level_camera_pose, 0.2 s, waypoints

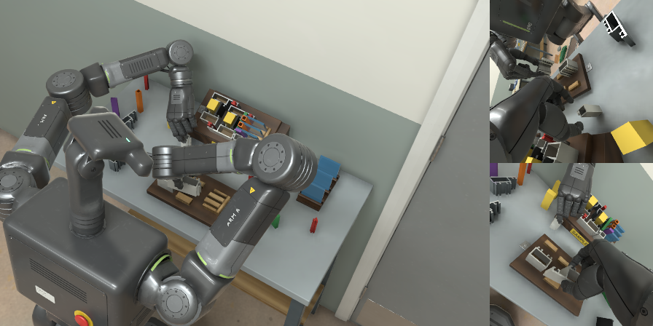R -78 1171 877, 0 100 0, 37 0 93, 13, tips 15 28 124, 15 66 125, 6 45 63, -10 42 56, -22 42 51. L -84 1202 1066, 33 94 -8, 25 0 97, 25, tips 15 -19 124, 15 -74 126, 6 -43 75, -10 -40 66, -21 -39 60. Base. Camera 1277, 5 78 62, 100 -7 0
R481793469500600500537500593013t500500500i500500500m500500500r500500500l500500500 L479801517533594492525500597025t500500500i500500500m500500500r500500500l500500500 B500500500

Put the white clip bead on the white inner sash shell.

R477798471499600500549500587000t502521493i503480493 Lm500499500
